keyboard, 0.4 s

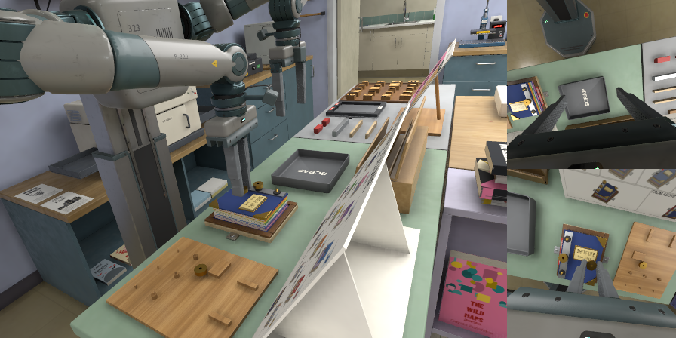R -63 329 618, 0 100 0, -45 0 -89, 24. L 84 240 920, 0 100 1, 55 -1 84, 121. Camera 431, -5 42 90, 99 11 0

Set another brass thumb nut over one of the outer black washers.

R> d45 r8 w28 q31 x24
